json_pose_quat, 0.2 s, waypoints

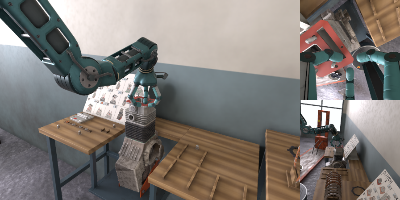R 593 -21 211, 1 0 -100, -87 -49 0, 34, tips 0 -25 137, 22 12 136, -22 12 136. Base. Camera -37 -407 485, 82 47 -32, 51 -86 4
{"arm": {"position": [0.593, -0.021, 0.211], "rotation": [0.000, 0.862, -0.506, 0.004], "gripper": 0.034, "thumb": [0.000, -0.025, 0.137], "index": [0.022, 0.012, 0.136], "middle": [-0.022, 0.012, 0.136]}, "base": [0.000, 0.000, 0.000]}

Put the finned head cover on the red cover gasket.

{"arm": {"position": [0.593, -0.022, 0.221], "rotation": [-0.003, 0.864, -0.503, 0.007], "thumb": [0.000, -0.026, 0.136], "index": [0.022, 0.013, 0.136], "middle": [-0.021, 0.012, 0.136]}}
